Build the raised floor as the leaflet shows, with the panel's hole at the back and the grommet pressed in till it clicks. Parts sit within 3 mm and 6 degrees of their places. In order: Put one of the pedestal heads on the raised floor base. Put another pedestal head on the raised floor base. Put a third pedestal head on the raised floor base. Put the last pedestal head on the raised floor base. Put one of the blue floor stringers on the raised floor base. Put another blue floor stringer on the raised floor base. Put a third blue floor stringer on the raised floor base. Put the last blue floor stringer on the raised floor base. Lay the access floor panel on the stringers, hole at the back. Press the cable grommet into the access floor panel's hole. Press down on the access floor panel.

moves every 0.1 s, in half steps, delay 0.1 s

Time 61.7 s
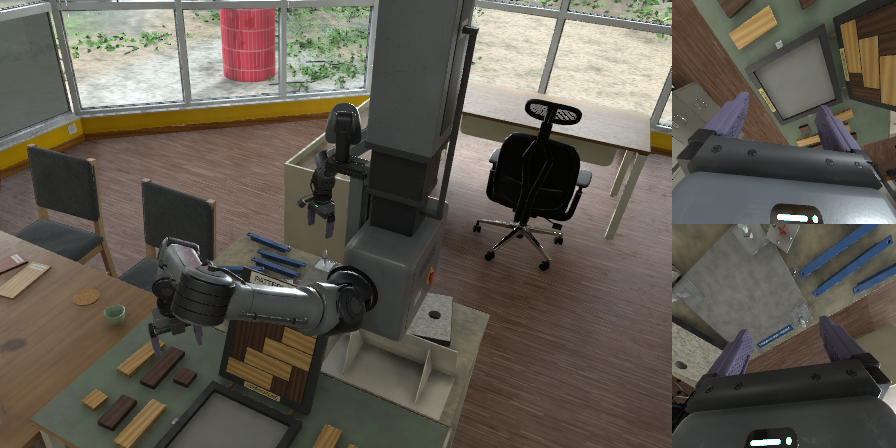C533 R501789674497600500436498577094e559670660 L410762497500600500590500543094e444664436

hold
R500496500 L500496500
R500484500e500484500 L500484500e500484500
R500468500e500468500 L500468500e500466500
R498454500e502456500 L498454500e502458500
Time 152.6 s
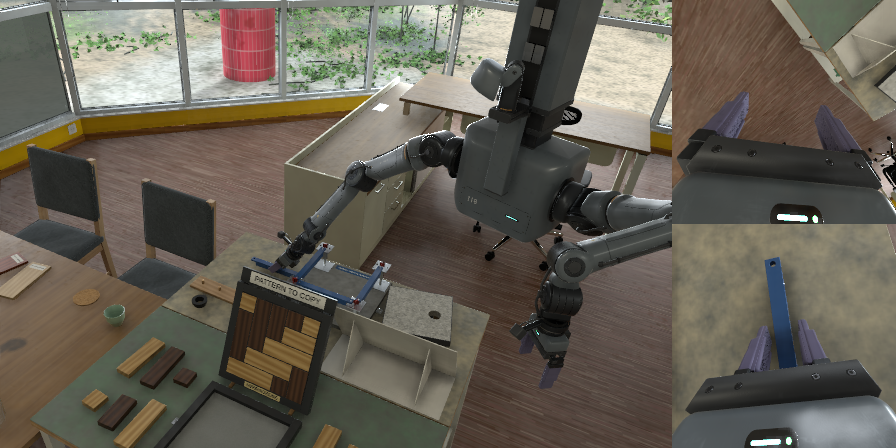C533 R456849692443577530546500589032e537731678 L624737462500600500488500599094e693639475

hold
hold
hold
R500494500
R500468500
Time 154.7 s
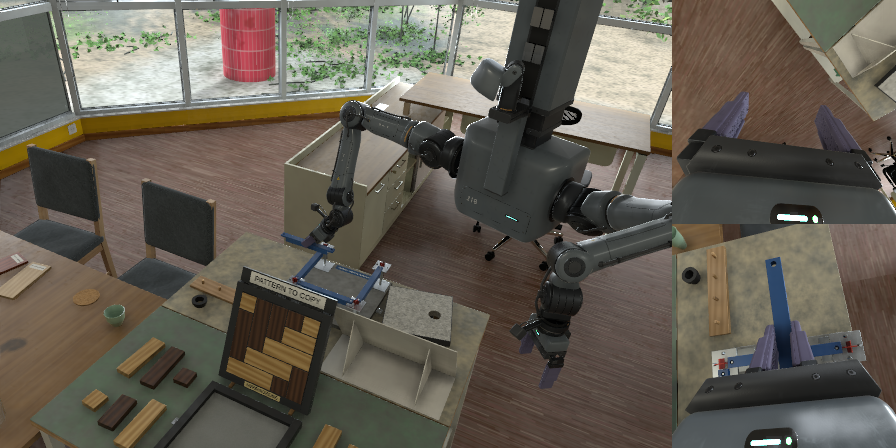C533 R489805675443577529546500589022e529680694 L624737462500600500488500599094e693639475

hold
hold
B492504500
B479510499
B466516499
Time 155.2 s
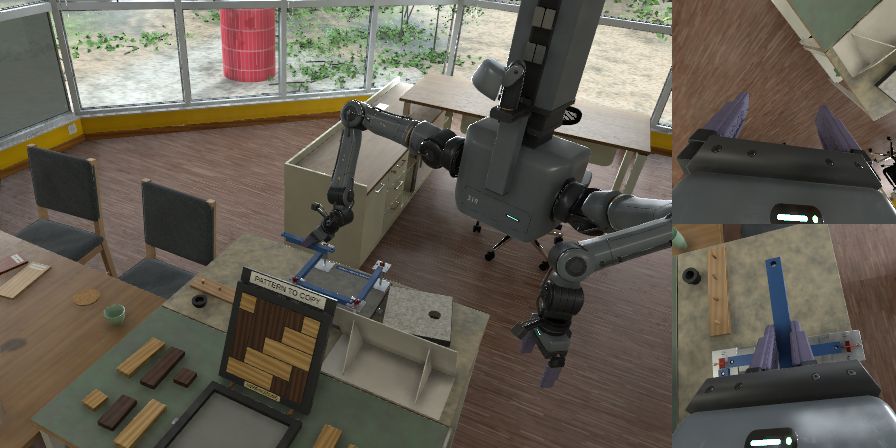C533 R490804676443577529546500589022e531680694 L626736462500600500488500599094e694639475

B457521499
B452523499
B453523499
B459520499
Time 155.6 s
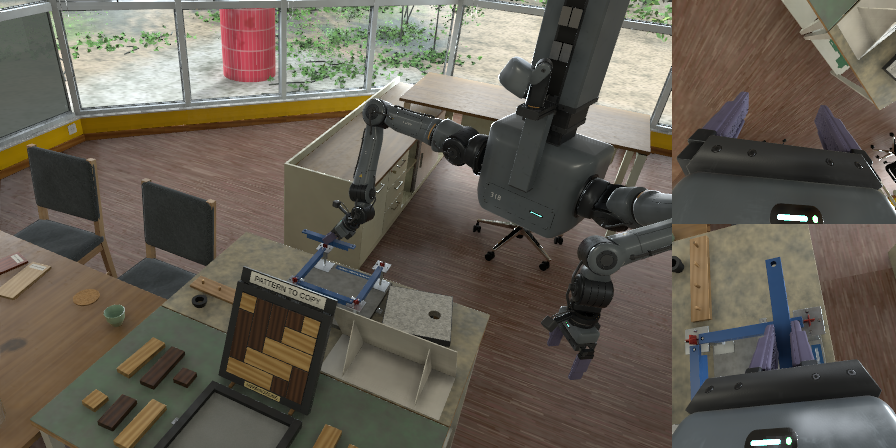C533 R512805683443577529546500589022e550680701 L647737469500600500488500599094e712639481

B469515499
B483508500
hold
hold
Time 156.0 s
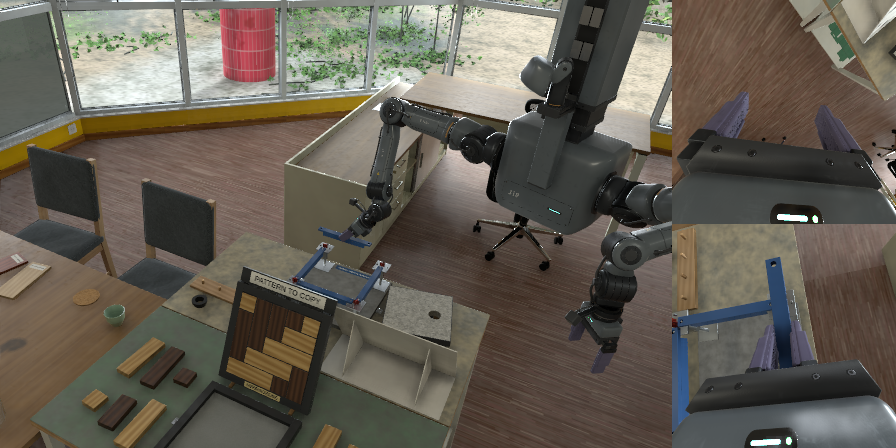C533 R525805688443577529546500589022e565680706 L660737473500600500488500599094e727639486

hold
hold
hold
hold
R522516488
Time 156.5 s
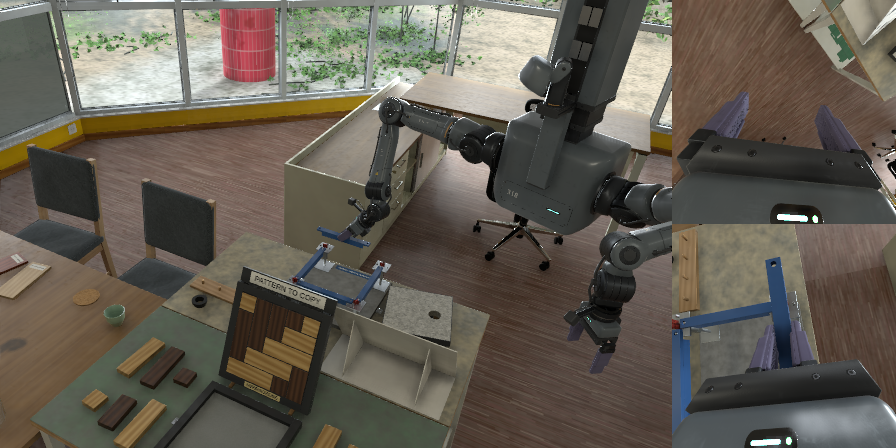C533 R524805687443577529546500589022e565680706 L658737473500600500488500599094e727639486

R544532477
R550546475
R540550479
R524548486
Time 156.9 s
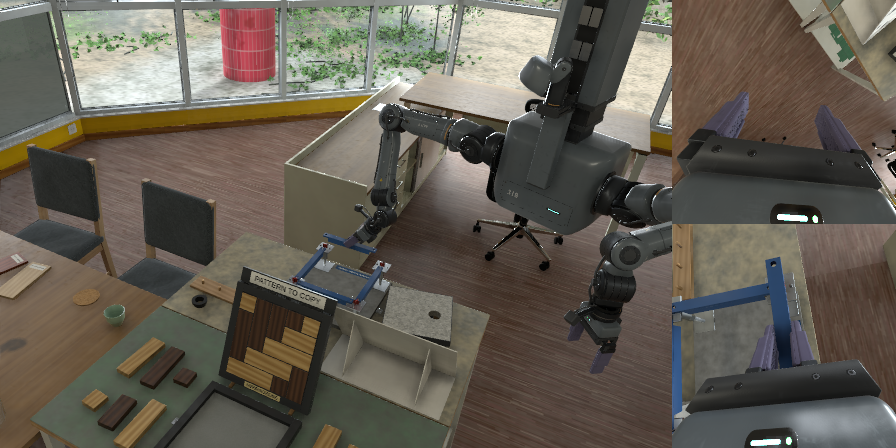C533 R531811683443577529546500589022e566687706 L659737473500600500488500599094e727639486

R508540496
R500522500
hold
hold
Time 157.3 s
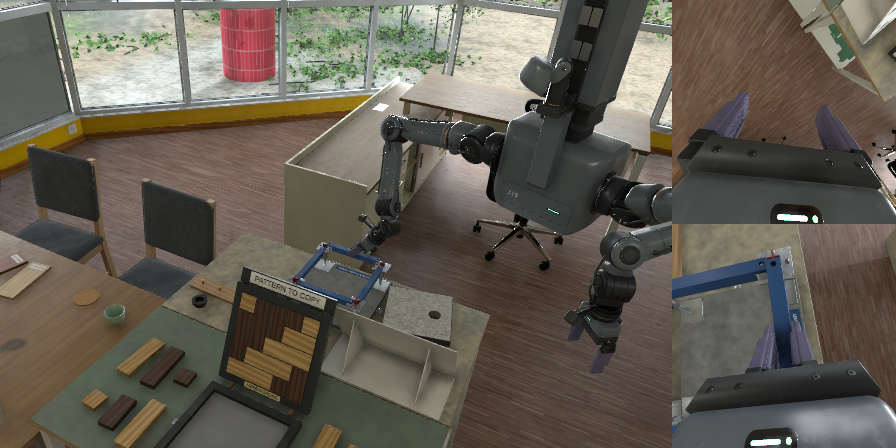C533 R534820682443577530546500589022e568697707 L659737473500600500488500599094e727639486

hold
hold
hold
R498498500
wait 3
R500502500
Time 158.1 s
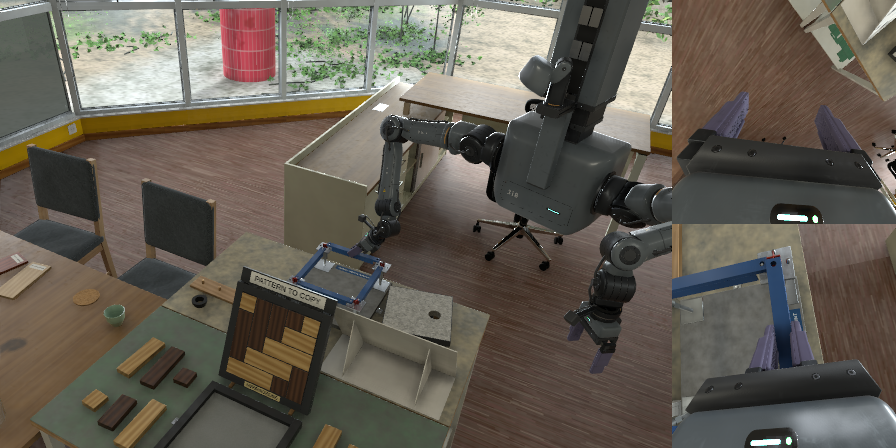C533 R534820682443577529546500589022e568697707 L659737473500600500488500599094e727639486

R500506500
R500510500
R500510500
R502508500
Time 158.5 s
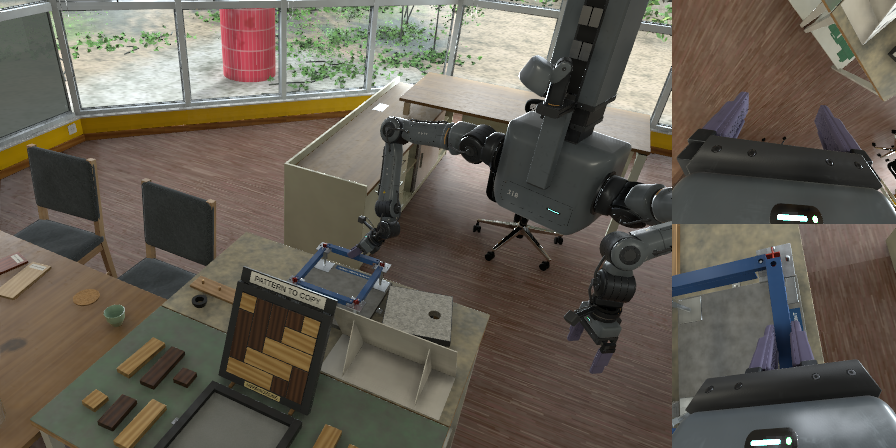C533 R534821682443577529546500589022e568698707 L659737473500600500488500599094e727639486

R502508500
R500510500
R498510500
R500508500
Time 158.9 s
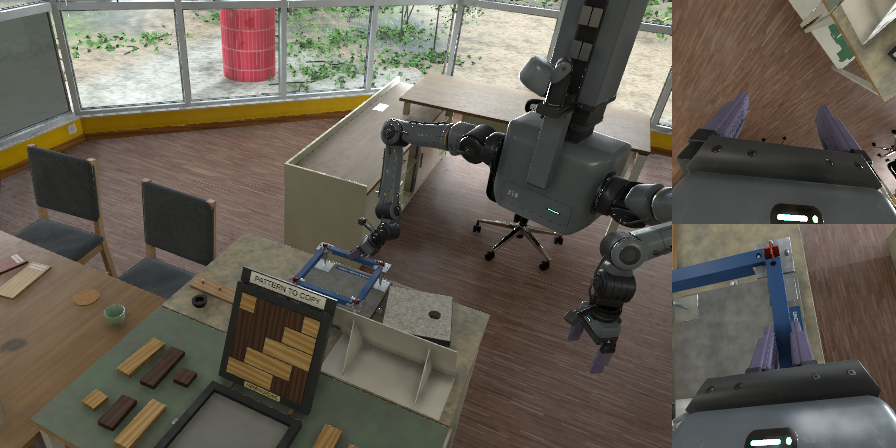C533 R534824682443577529546500589022e569700707 L659737473500600500488500599094e727639486

R500508500
R500506500
R500500500
hold
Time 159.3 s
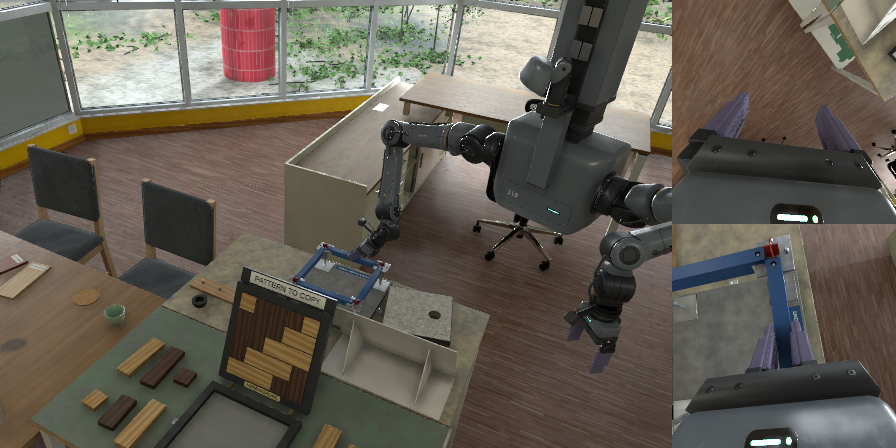C533 R534824682443577529546500589022e569701707 L658737473500600500488500599094e727639486

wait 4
R500500500500500500520
hold
hold
hold
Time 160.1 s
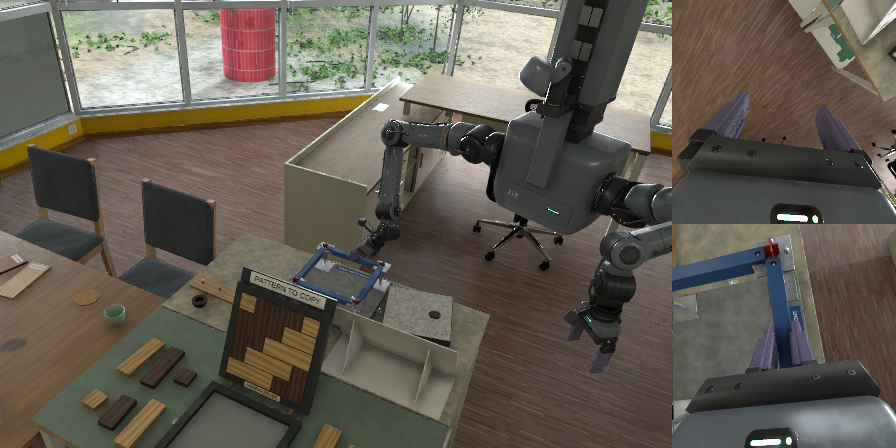C533 R534824682443577529546500589022e569701707 L659737473500600500488500599094e727639486

hold
hold
R500482498500494498500
R500448496498482494500
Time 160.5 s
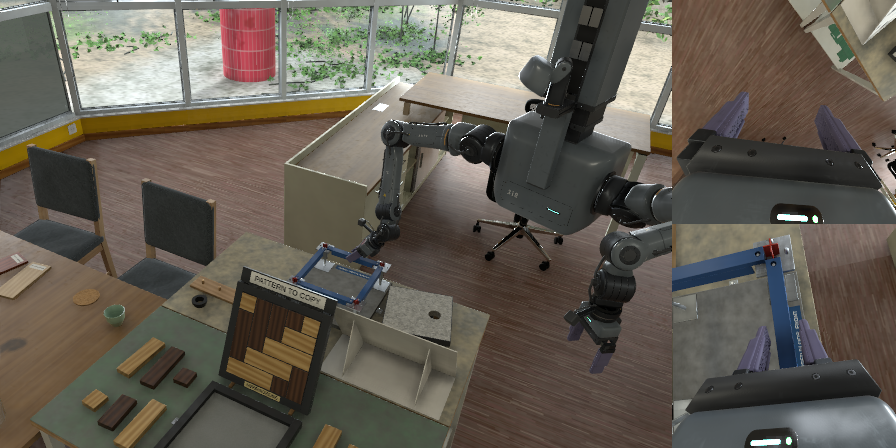C533 R534824681443577529545500589042e569701707 L659737473500600500488500599094e727639486

R502428494496474490500
R514432484498470488500
R530454470500466486520
R543478461504466486500
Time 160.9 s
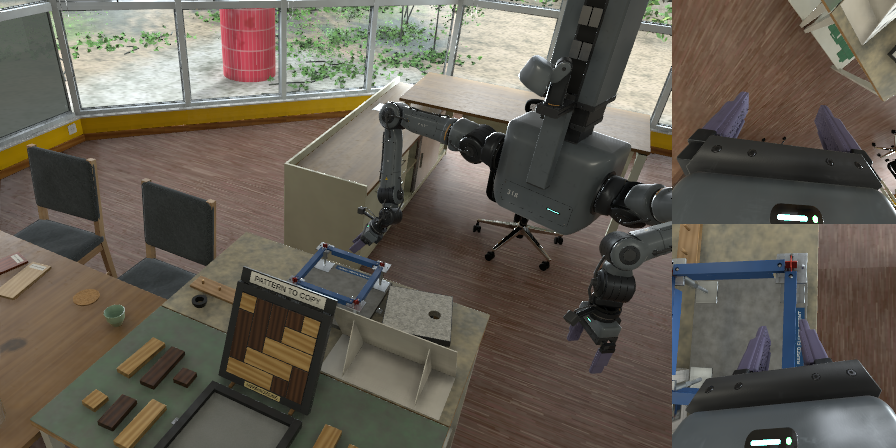C533 R536811680444581518529499596042e566684707 L658737473500600500488500599094e727639486

R551496457506466488500
R559510451506466488500
R563516449506466486500
R563520447506466486500
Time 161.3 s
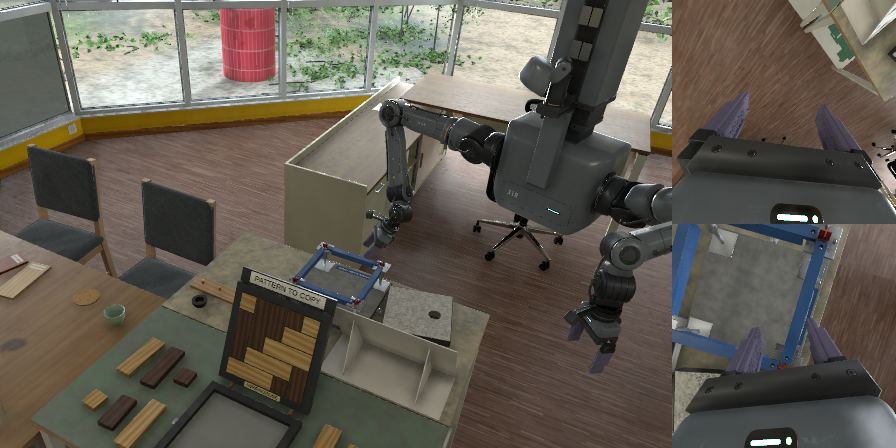C533 R549809669450587506499492600062e565681706 L659737473500600500488500599094e727639486

R563522447506466488500
R565522447506468488500
R565520449508468486500
R563520449508466486500
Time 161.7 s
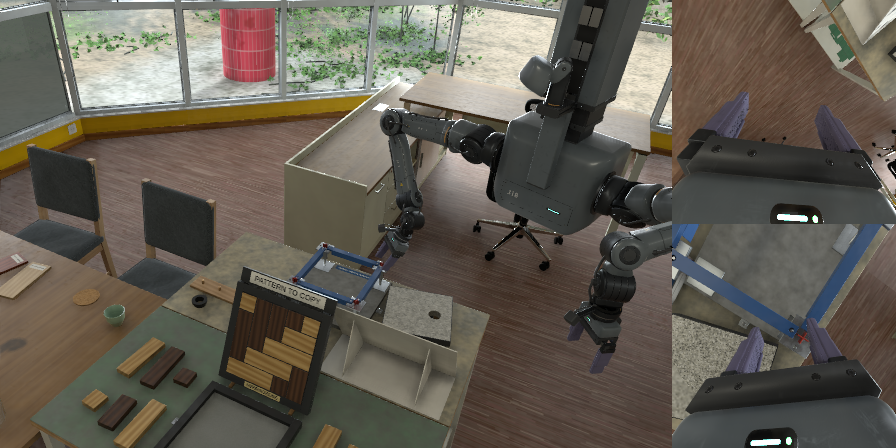C533 R563814657459591499473488595062e567690708 L659737473500600500488500599094e727639486

R565522447506466488500
R567522447506466488500
R565520449508466486500
R563520451508468486500
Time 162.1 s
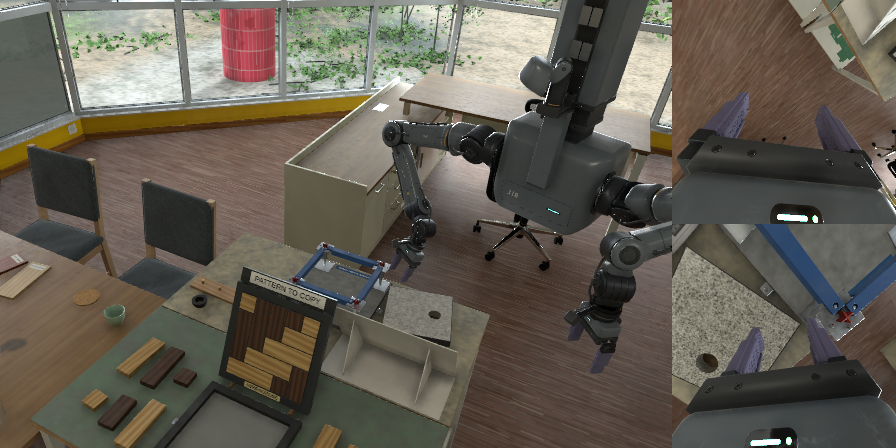C533 R576818647467594495450487586062e570701708 L659737473500600500488500599094e727639486

R565520449508468486500
R567520449508466486500
R565520451506466488500
R565522453506468488500
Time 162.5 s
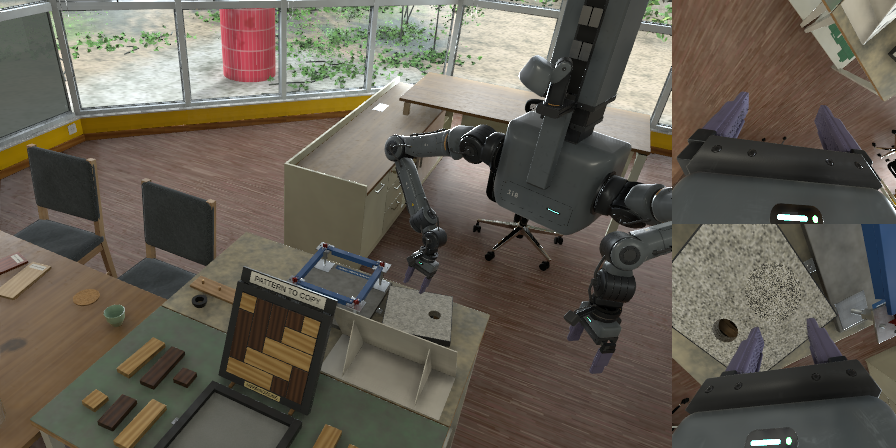C533 R591823635478597494428488569062e574715705 L659737473500600500488500599094e727639486

R567522451508468486500
R567520449508466486500
R565520451508466486500
R563518455508468486500
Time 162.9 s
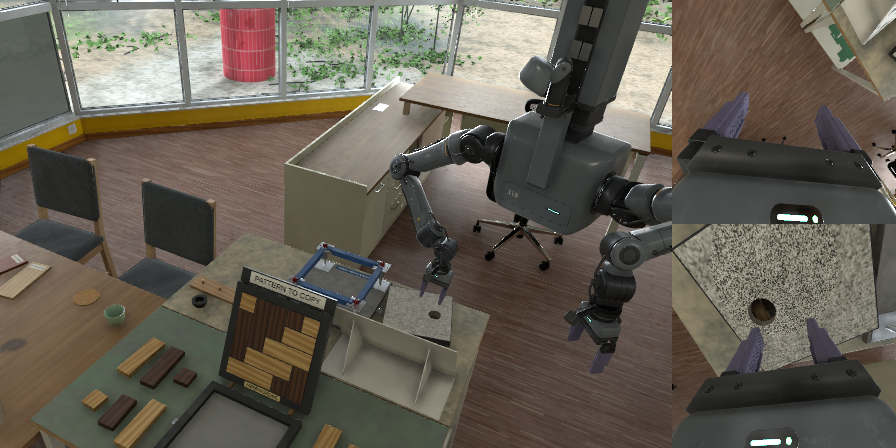C533 R607828623491599496411494544062e579731697 L659737473500600500488500599094e727639486

R557516457506472488500
R547514467506476490500
R532510478506484494500
R514506490502494498500
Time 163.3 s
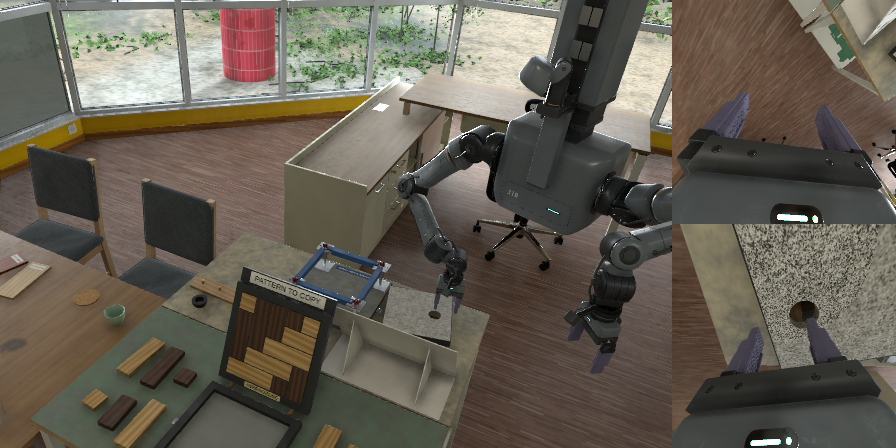C533 R618831615499600499404499526062e587745686 L659737473500600500488500599094e727639486

hold
hold
hold
hold
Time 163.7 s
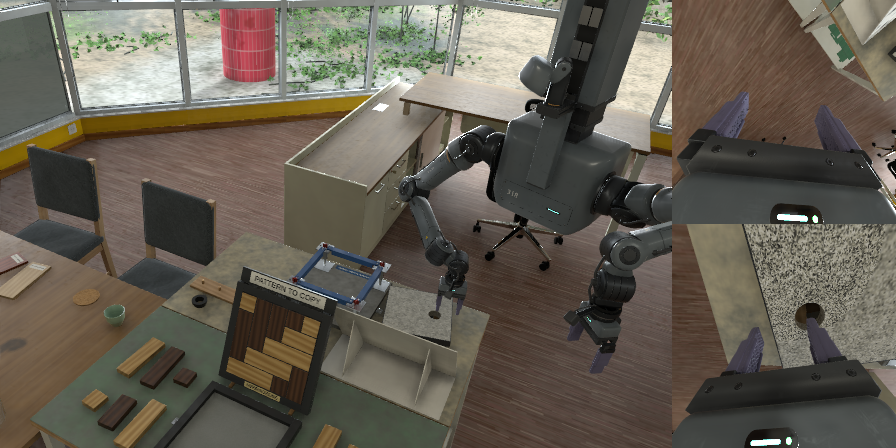C533 R620832614500600500403500524062e588747684 L659737473500600500488500599094e727639486

R500500500
R502500500
hold
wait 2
R502520500500498498500
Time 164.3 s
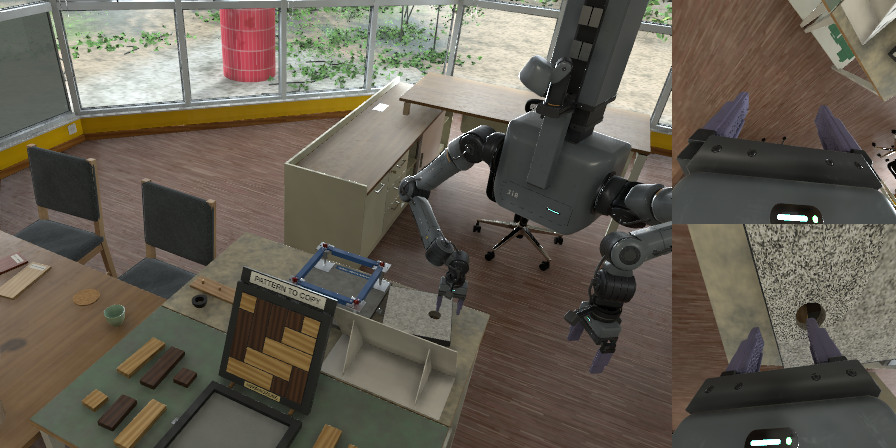C533 R620832614500600500403500524062e588747684 L659737473500600500488500599094e727639486

R504540500
R500544500
R498542500
R498538500
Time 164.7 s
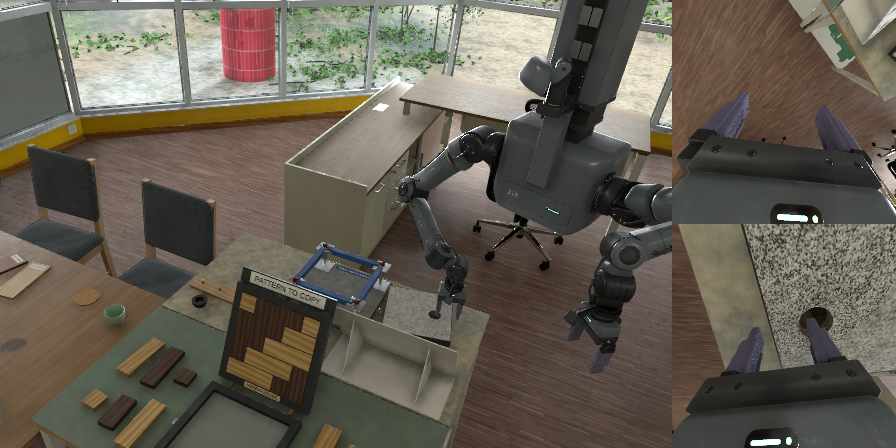C533 R621839614500600500403500523062e587747683 L659737473500600500488500599094e727639486

R500530500
R500516500
hold
R500500500
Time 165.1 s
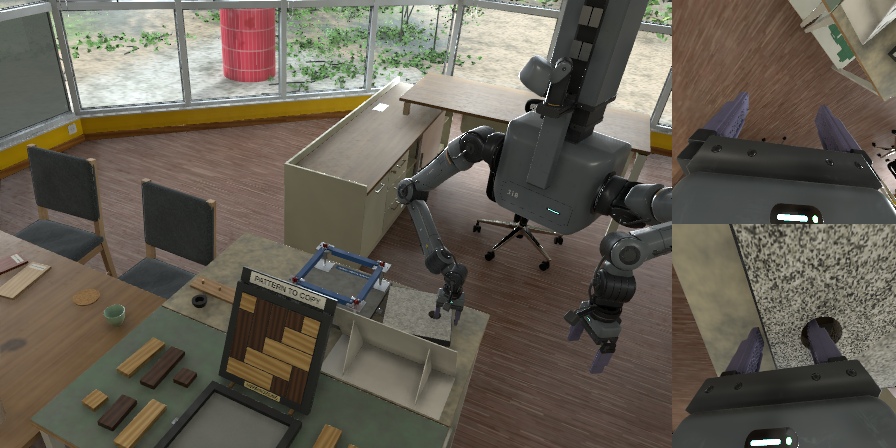C533 R620845614500600500403500523062e586747682 L659737473500600500488500599094e727639486

R500500500500500500460
R500500500500500500460
R500500500500500500460
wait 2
R500500500500500500460
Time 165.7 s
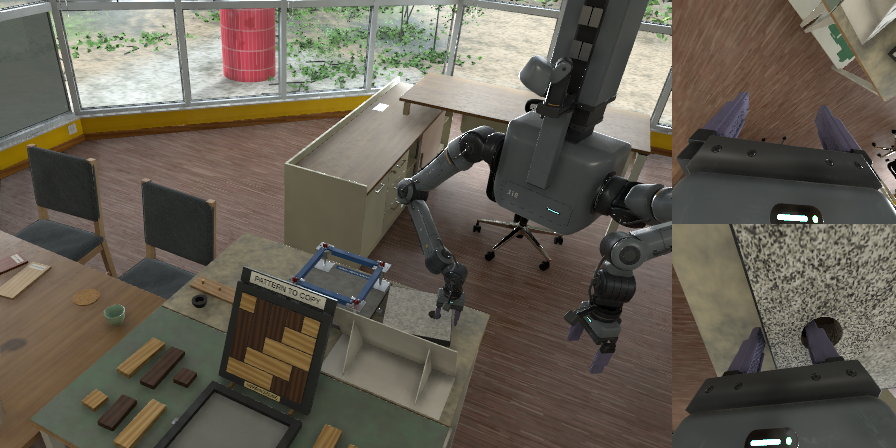C533 R620845614500600500403500523050e586747682 L659737473500600500488500599094e727639486

R500500500500500500461
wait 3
R500498500
R500490500498500494500
R502478498498500488500
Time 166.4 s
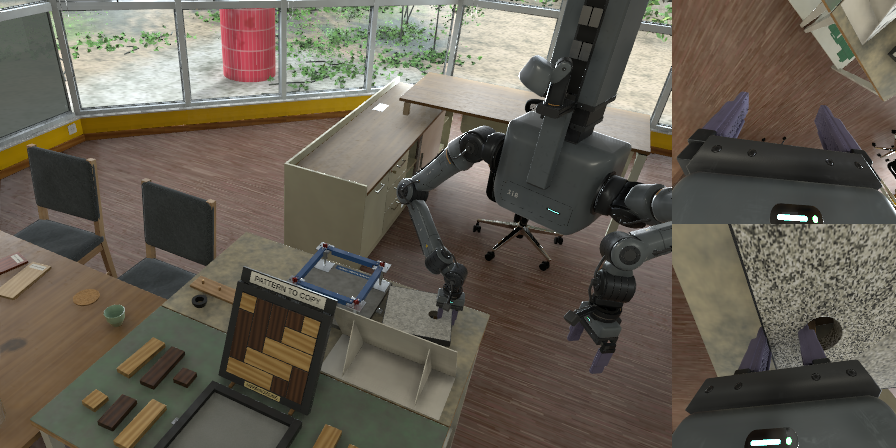C533 R620845614500600500403500523039e586747682 L659737473500600500488500599094e727639486

R500466498496500480500
R498456500494498474500
R496454502492498472500
R494454502492498472500e480474518
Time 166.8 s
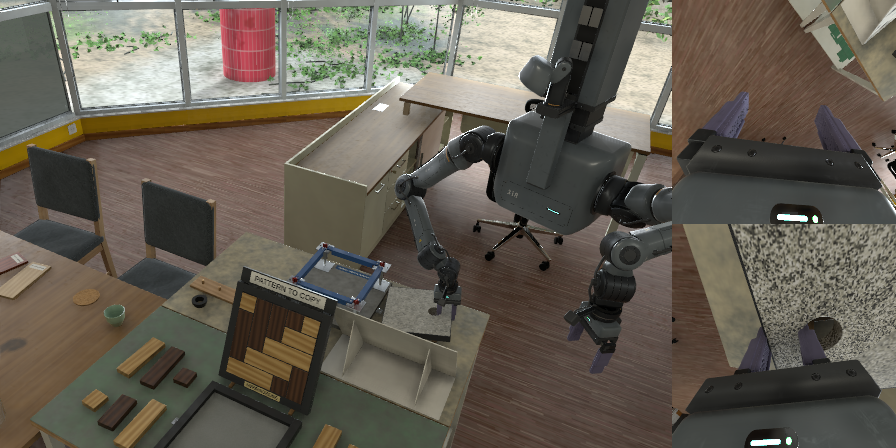C533 R620838614515599497404515523039e583744685 L658737473500600500488500599094e727639486

R492454502492498472500
R492454502492500472500
R488454502492500472500
R486452502492500472500
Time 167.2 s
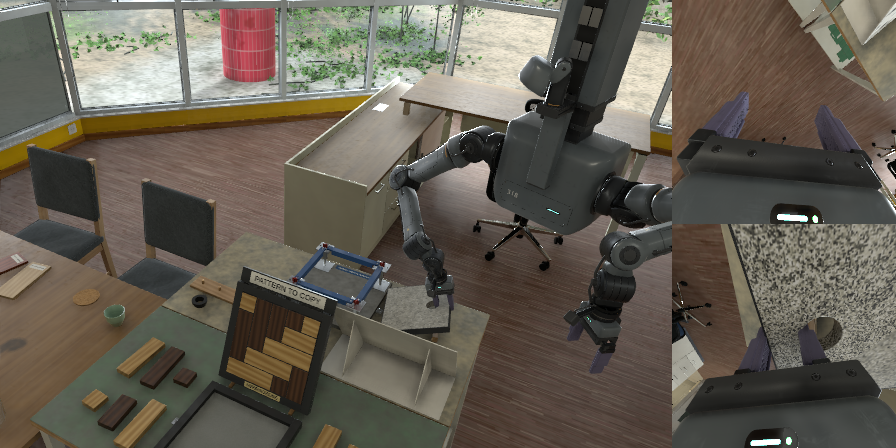C533 R618829614536593492410537522039e578738688 L658737473500600500488500599094e727639486

R482448504492500472500
R480446504492500474500
R478446504494500480500
R478448504498500488500
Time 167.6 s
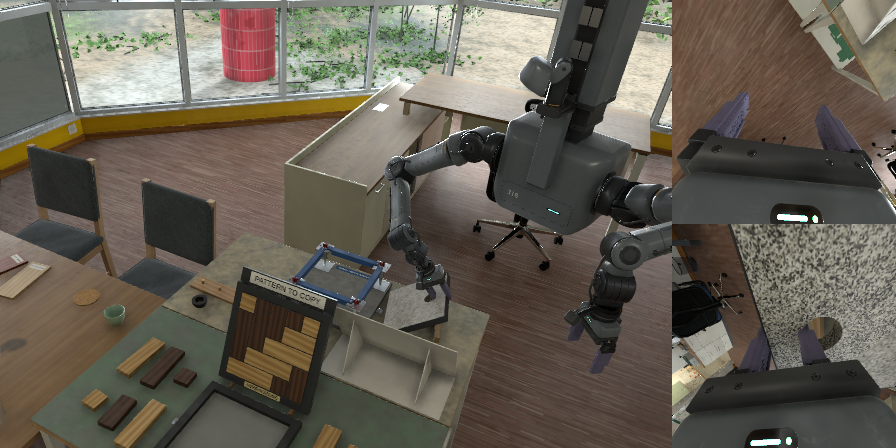C533 R614818615557581486422559519039e573730691 L659737473500600500488500599094e727639486

R486440502500504498500
R492424498500508504500
R494408498500510504500
R492400500500512504500
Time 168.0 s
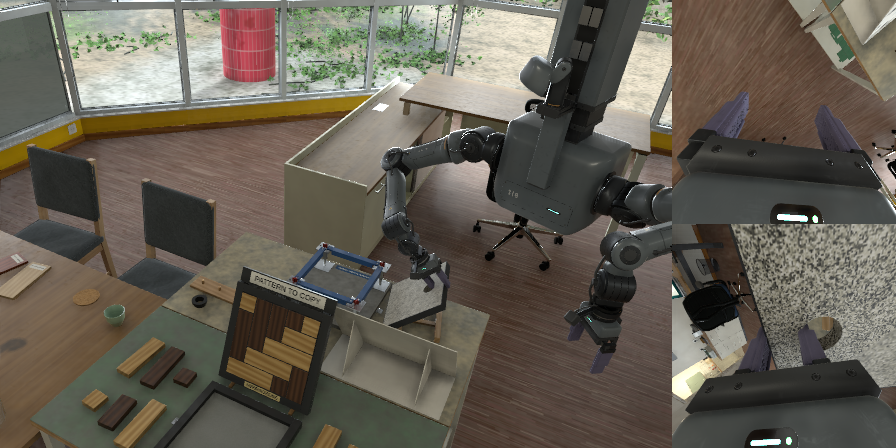C533 R612807616563576484427565520039e570723695 L659737473500600500488500599094e727639486

R486400510500516504500
R476408520500522504500
R461432533500526504500
R451454543502528504500
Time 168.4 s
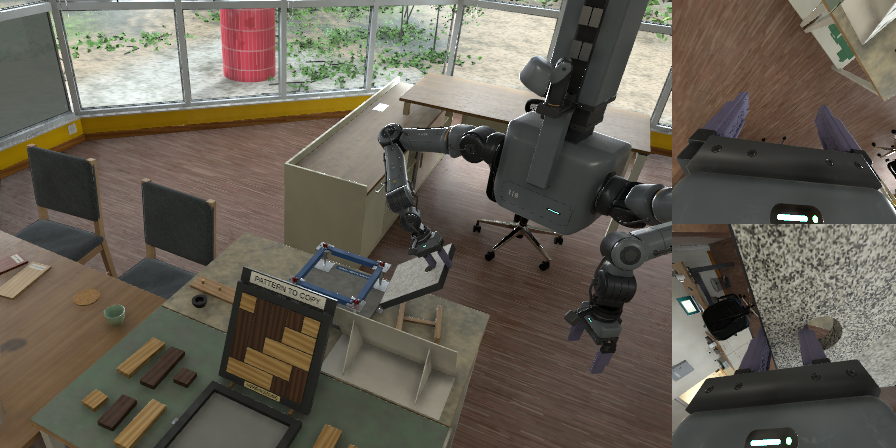C533 R610785616561576476430565529039e565700703 L659737473500600500488500599094e727639486

R445472553504530504500e496324490
R441484559504532506500
R447490561504536508500
R457492563506536506500
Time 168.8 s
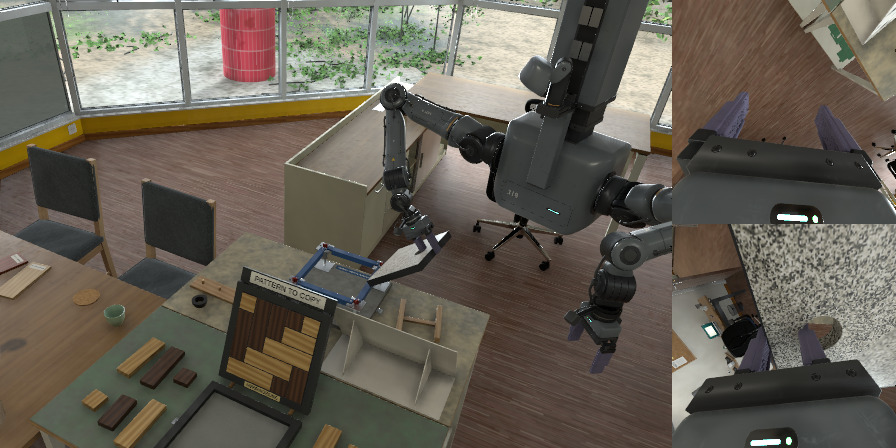C533 R600777626555575462439567543039e564664703 L659737473500600500488500599094e727639486

R469492564506534504500
R477490564504534506500
R483490562506534506500
R485490560506534502500
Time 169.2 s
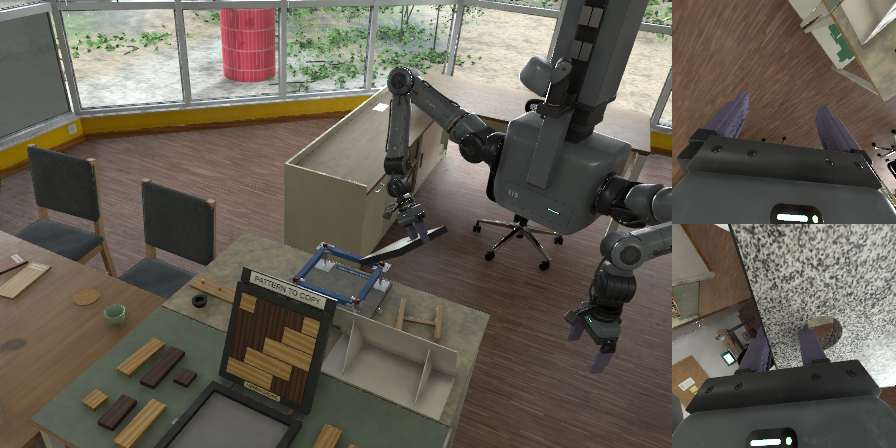C533 R593775639542575449452566558039e569649701 L659737473500600500488500599094e727639486

R483492558504532502500
R483492558506532502500
R481490556506534502500
R481488552506532502500
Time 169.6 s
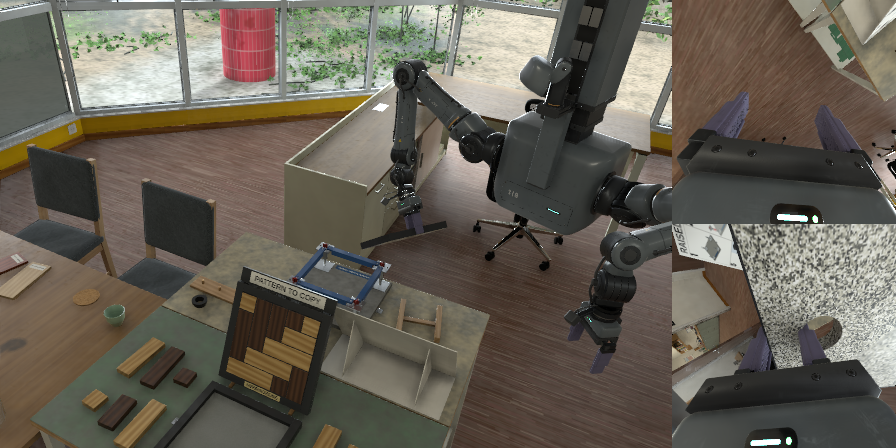C533 R589774653525575439472566570039e574644702 L659737473500600500488500599094e727639486

R483490544506526502500
R487492534506520502500
R494494520504512502500
hold
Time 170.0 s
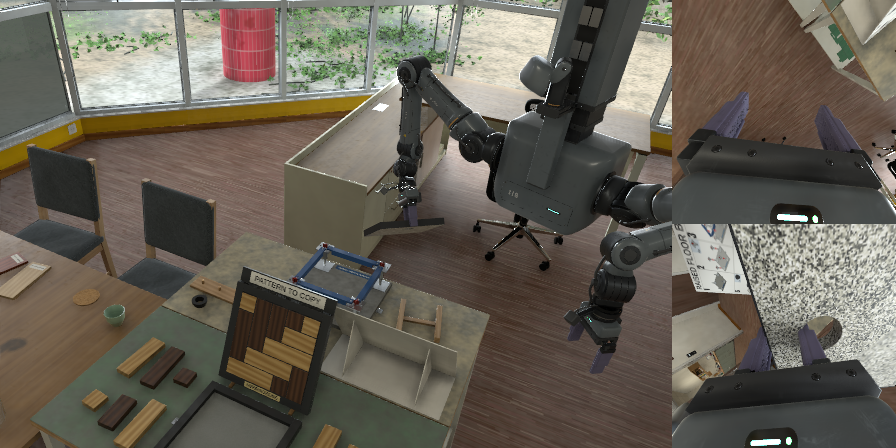C533 R586773661512576436486565574039e577642704 L659737473500600500488500599094e727639486

hold
R498496504508498500500
hold
R498496504508500502500
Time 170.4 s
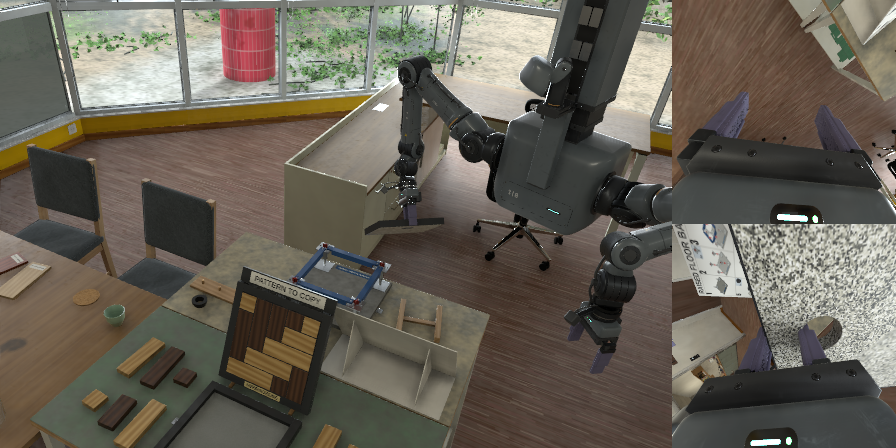C533 R586773663511576436488565575039e577642704 L659737473500600500488500599094e727639486

hold
hold
hold
hold
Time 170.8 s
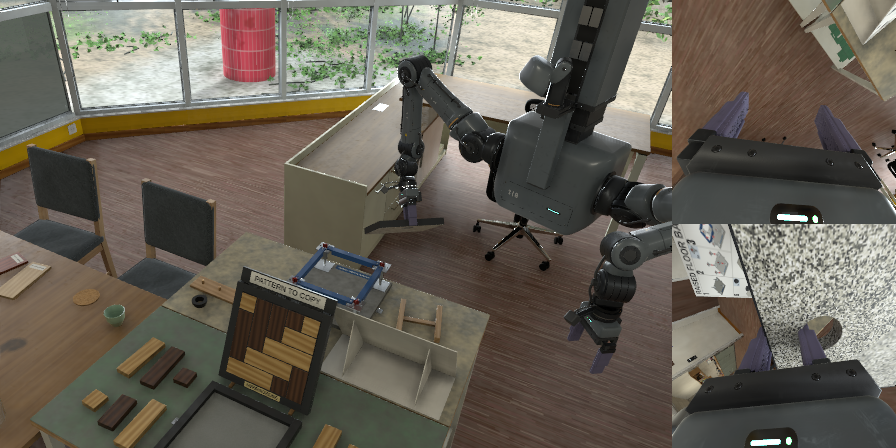C533 R586773663510577437488564576039e577641704 L659737473500600500488500599094e727639486

hold
R496496504
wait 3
B501500499
B506500496
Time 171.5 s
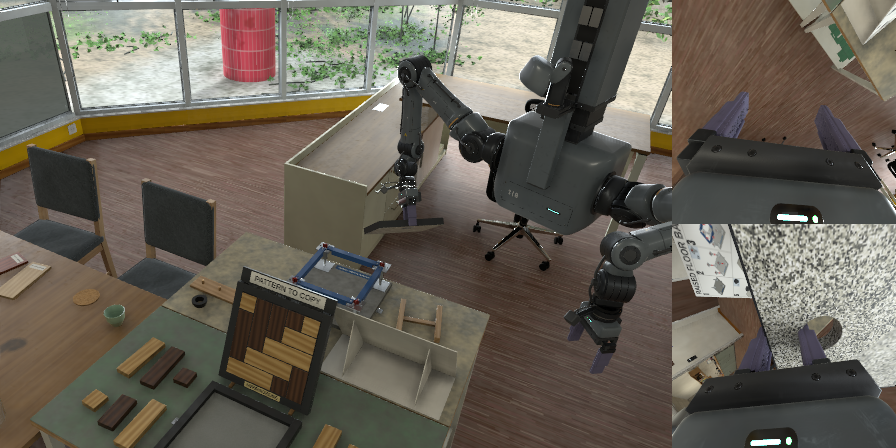C533 R585773663510577437488564576039e577642704 L659737473500600500488500599094e727639486

B513501491
R496494502506500502500 B522501486
B529501481
B536501476
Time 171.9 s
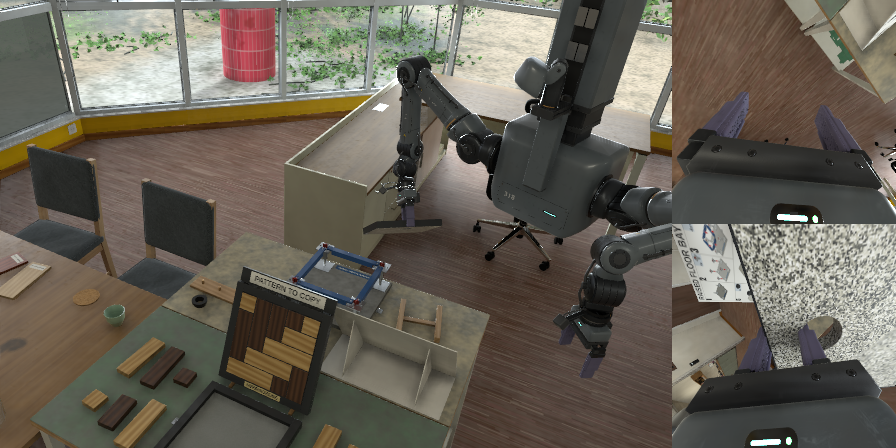C533 R582773661508577437491564577039e576641703 L649737469500600500492500600094e720639480

B543502472
B549502468
B554501465
B559501462
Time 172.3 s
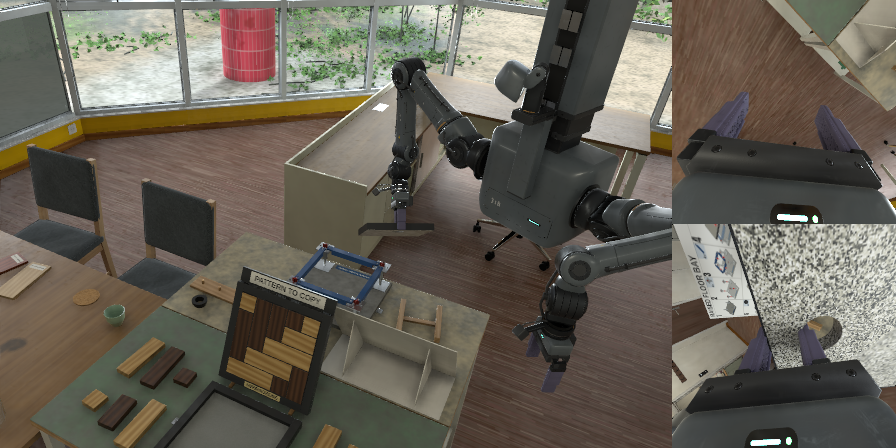C533 R573773655502577436498564577039e571641698 L622737457500600500501500600094e695639464

B562501459
B565501457
B567501456
B569502455
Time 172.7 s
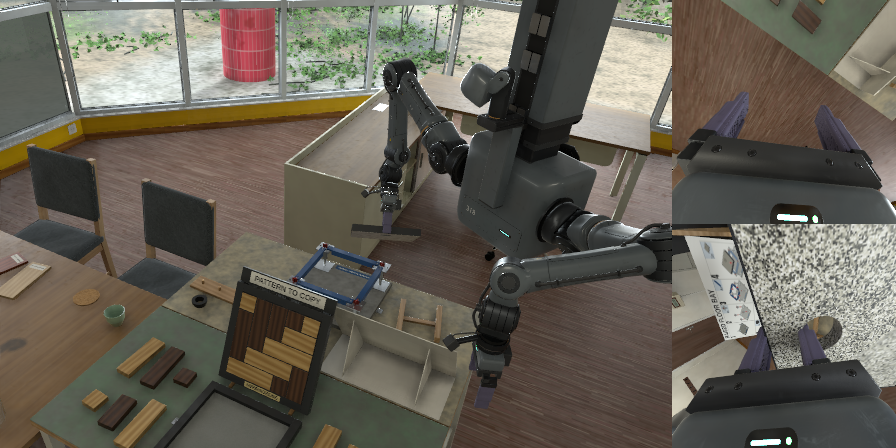C533 R559773649494577437508564577039e562641691 L582737447500600500514500599094e656639444

B569502454
B568501455
B567501456
B565501457
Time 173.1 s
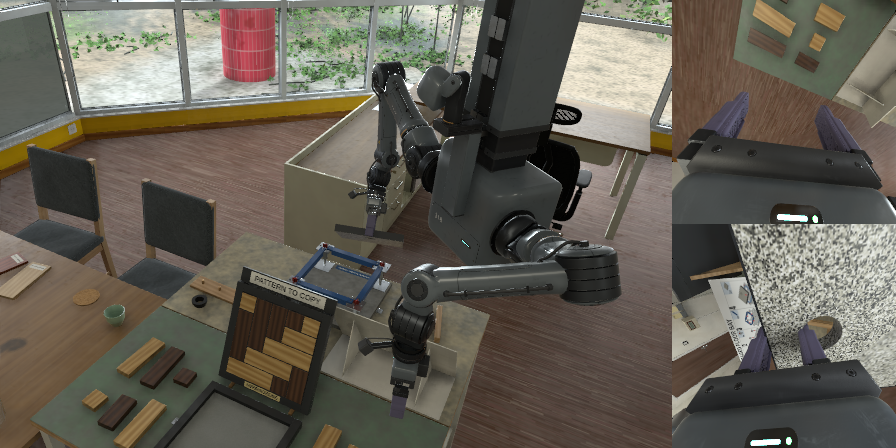C533 R543773644485577438518564575039e553641685 L537737440500600500528500596094e611639427

B561501459
B557501463
B552501466
B547501469
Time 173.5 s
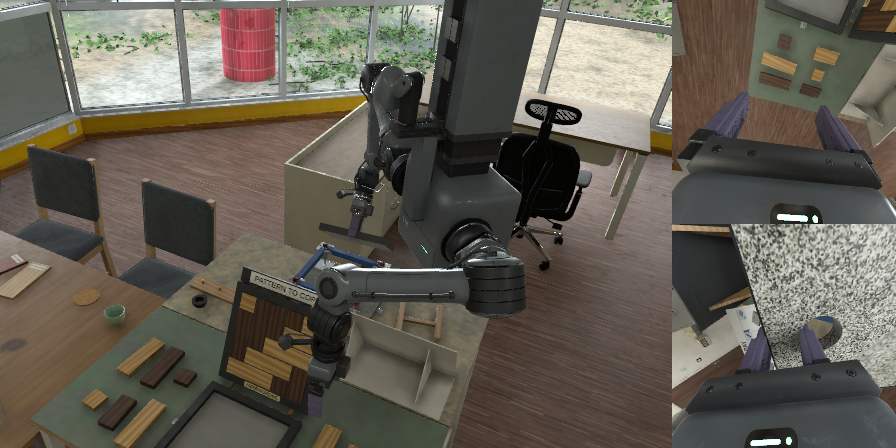C533 R528773641477577440527564572039e543641682 L498737440500600500539500592094e568639418

B540502473
B533502478
B527501482
B520501487
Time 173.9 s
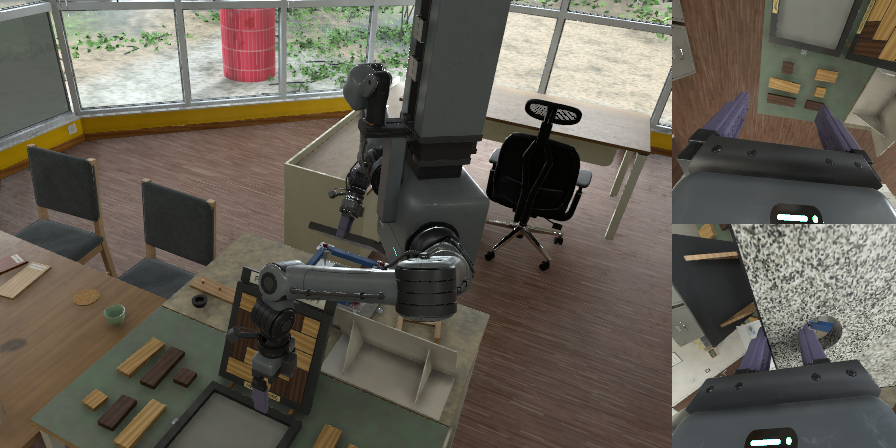C533 R519773641473577442533564570039e536641680 L473737443500600500546500589094e538639415

B511501492
B504500497
hold
hold
